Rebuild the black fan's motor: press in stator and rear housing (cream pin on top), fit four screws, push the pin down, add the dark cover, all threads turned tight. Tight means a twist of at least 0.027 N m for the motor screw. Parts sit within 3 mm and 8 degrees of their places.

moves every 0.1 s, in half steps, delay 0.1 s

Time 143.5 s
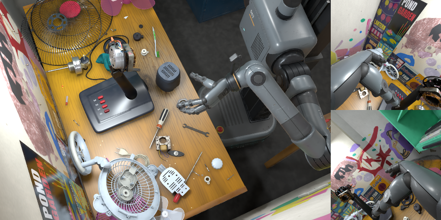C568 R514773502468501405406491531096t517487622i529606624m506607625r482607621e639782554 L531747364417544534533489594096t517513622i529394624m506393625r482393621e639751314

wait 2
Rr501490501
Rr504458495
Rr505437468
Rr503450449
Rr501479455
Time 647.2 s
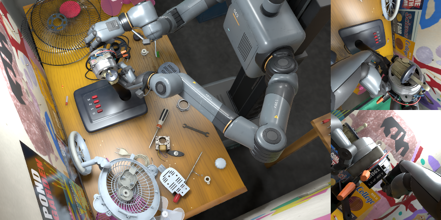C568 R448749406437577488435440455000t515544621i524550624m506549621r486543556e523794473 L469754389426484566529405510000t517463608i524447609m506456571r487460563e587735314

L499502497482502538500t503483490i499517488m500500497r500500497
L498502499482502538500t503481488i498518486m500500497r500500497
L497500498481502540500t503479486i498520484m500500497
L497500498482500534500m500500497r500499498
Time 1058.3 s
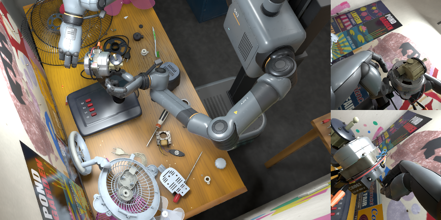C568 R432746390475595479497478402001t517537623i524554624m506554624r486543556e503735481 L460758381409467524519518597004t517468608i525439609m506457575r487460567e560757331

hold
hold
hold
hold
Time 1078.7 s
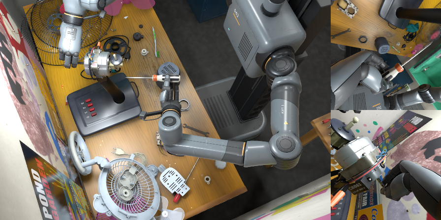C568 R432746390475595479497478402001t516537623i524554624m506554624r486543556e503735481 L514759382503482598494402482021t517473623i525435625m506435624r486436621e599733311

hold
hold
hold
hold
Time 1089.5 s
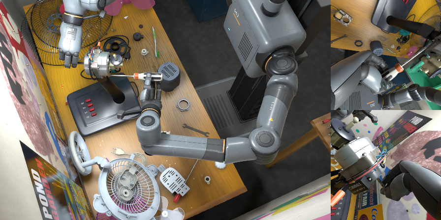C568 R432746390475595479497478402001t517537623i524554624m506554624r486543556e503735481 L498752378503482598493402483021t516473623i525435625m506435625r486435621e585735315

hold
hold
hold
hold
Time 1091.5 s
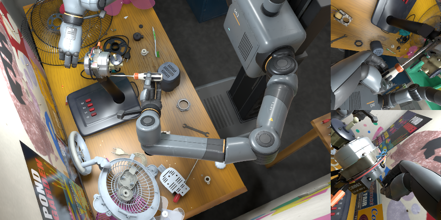C568 R432746390475595479497478402001t517537623i524554624m506554624r486543556e503735481 L498752378503482598493402483021t516472623i525435625m506435625r486435620e585735315

Lr499505499
Lm500511496r499504499
Lr499505499
Lr499505498
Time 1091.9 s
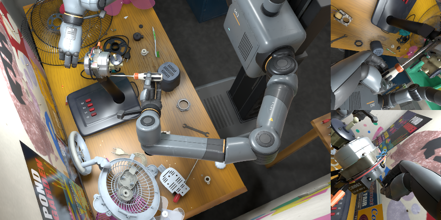C568 R432746390475595479497478402001t517537623i524554624m506554624r486543556e503735481 L498752378503482598493402483021t516472623i525435625m506435625r486435620e585735315

Lr499505498
Lr499505498
Rt505531485 Lr499504499
Lr499504499
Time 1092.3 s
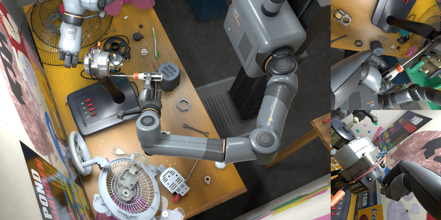C568 R432746390475595479497478402001t517537623i524554624m506554624r486543556e503735481 L498752378503482598493402483021t516472623i525435625m506435625r486435620e585735315

Lr499504499
Lr499505499
Lr499505499
Lr499505499
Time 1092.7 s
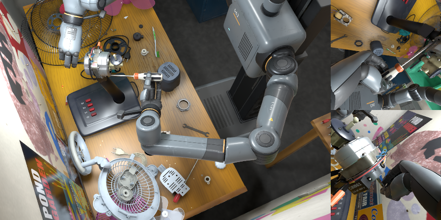C568 R432746390475595479497478402001t517537623i524554624m506554624r486543556e503735481 L498752378503482598493402483021t516472623i525435625m506435625r486435621e585735315

Lr499505498
Lr499505498
Lr499505499
Lr499504499
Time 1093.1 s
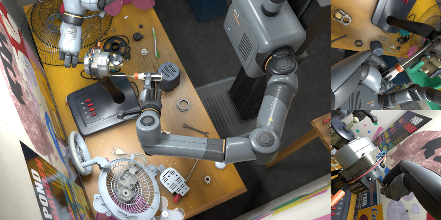C568 R432746390475595479497478402001t517537623i524554624m506554624r486543556e503735481 L498752378503482598493402483021t516472623i525435625m506435625r486435620e585735315

Lr499505499
Lr499505498
Lr499505498
Lr499505499
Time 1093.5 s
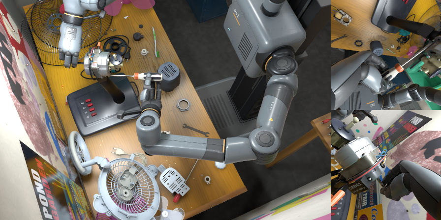C568 R432746390475595479497478402001t517537623i524554624m506554624r486543556e503735481 L498752378503482598493402483021t516472623i525435625m506435625r486435620e585735315

Lt508458479r499504499
Lr499505499
Lr499505499
Lr499505499
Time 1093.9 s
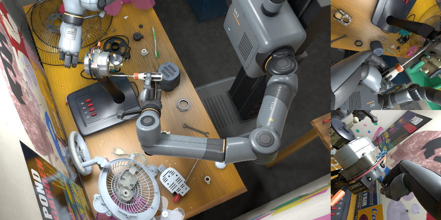C568 R432746390475595479497478402001t517537623i524554624m506554624r486543556e503735481 L498752378503482598493402483021t516472623i525435625m506435625r486435621e585735315

Lr499505498
Lr499505498
Lr499505498
Lr499504499
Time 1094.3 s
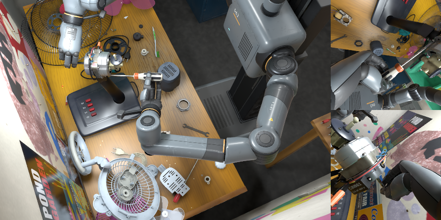C568 R432746390475595479497478402001t517537623i524554624m506554624r486543556e503735481 L498752378503482598493402483021t517472623i525435625m506435625r486435620e585735315

Lr499504499
Lr499504499
Lr499505499
Lr499505499
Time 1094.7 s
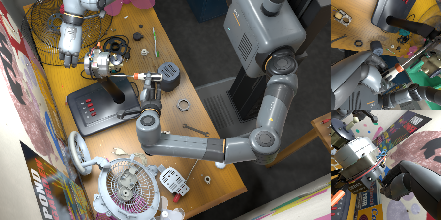C568 R432746390475595479497478402001t517537623i524554624m506554624r486543556e503735481 L498752378503482598493402483021t517472623i525435625m506435625r486435621e585735315

L498500499504500500500r499505499
L497502501518498501500r499505498
L497504501531496500500r499505498e505522496
L498506499537496497500r499505499
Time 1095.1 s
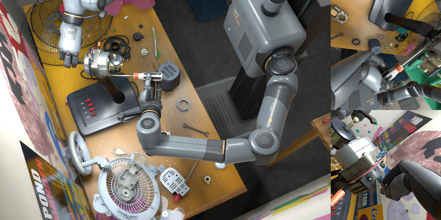C568 R432746390475595479497478402001t517537623i524554624m506554624r486543556e503735481 L498752378502471596494404471021t517472623i525434625m506435625r486435620e585738314

L497506501537496497500r499504499
L498506503539496498500r499504499
L497506501539494498500m500511495r499505498
L497506501539494498500r499505498
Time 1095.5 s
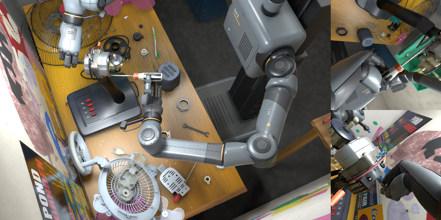C568 R432746390475595479497478402001t517537623i524554624m506554624r486543556e503735481 L498752379498446584493416446021t517472623i525435625m506435625r486435621e587745313

L498506503539496498500r499505499
L498506503539496498500m500511496r499504499
L496504502534496497500r499504499
L497502501522496499500r499505499
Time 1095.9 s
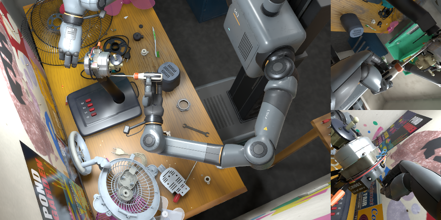C568 R432746390475595479497478402001t517537623i524554624m506554624r486543556e503735481 L499753379495426567493434426021t517473623i525435625m506435625r486435621e587754314

Lr499505499
Lr499505499
Lr499505499
Lr499505498
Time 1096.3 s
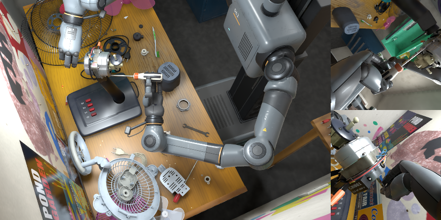C568 R432746390475595479497478402001t517537623i524554624m506554624r486543556e503735481 L499752379494423564494436423021t517472623i525435625m506435625r486435621e588755314

Lt507458479r499505498
Lr499505499
Lr499504499
Lr499504499
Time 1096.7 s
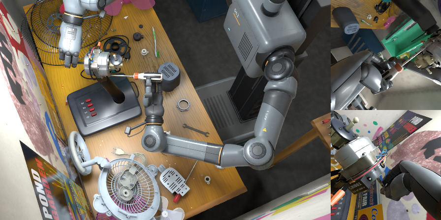C568 R432746390475595479497478402001t517537623i524554624m506554624r486543556e503735481 L499752379494423564494436423021t517472623i525435625m506435625r486435621e588755314

Lr499505498
Lr499505498
Lr499505499
Lr499504499
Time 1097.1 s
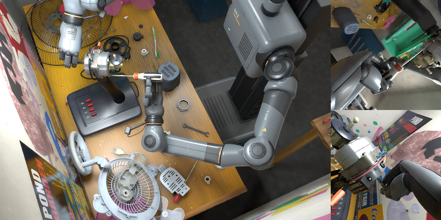C568 R432746390475595479497478402001t517537623i524554624m506554624r486543556e503735481 L499752379494423564494436423021t517473623i525435625m506435625r486435621e588755314

Lr499504499
Lr499505499
Lr499505499
Rt504530485m500484491 Lr499505499
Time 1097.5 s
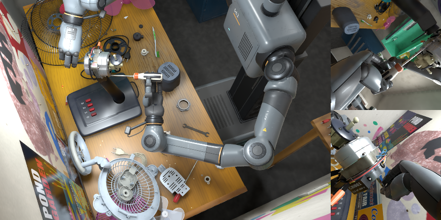C568 R432746390475595479497478402001t517537623i524554624m506554624r486543556e503735481 L499752379494423564493436423021t517473623i525435625m506435625r486435621e588755314

Lr499505498
Lr499505498
Lr499505498
Lr499504499
